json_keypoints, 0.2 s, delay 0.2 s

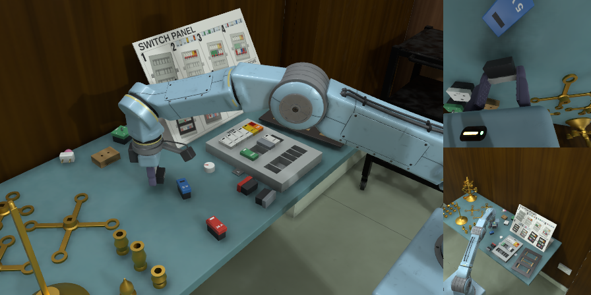R 694 305 860, -1 0 -100, -69 73 1, 43. Camera 52 750 1475, 57 -60 -57, -73 -69 0
{"arm": {"points": [694.9, 305.2, 979.6, 715.5, 282.3, 859.3, 671.9, 328.3, 859.8]}}

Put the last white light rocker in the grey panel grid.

{"arm": {"points": [629.9, 286.0, 1008.4, 647.2, 267.2, 888.2, 610.6, 305.0, 888.5]}}
